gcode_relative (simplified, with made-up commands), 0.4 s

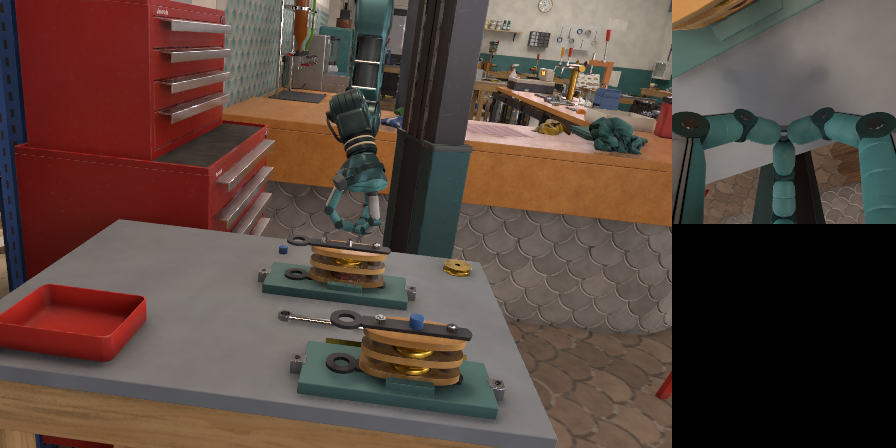R 195 347 918, 0 0 -100, 26 -97 0, 8, tips 0 -12 135, 11 6 135, -11 6 135. Base. Camera 544 1287 1277, -29 -90 -33, -96 28 10

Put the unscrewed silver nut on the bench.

G91 G1 X-7.8 Y-8.5 Z-56.4 A-0.1 B0.0 C-5.0 S0.5
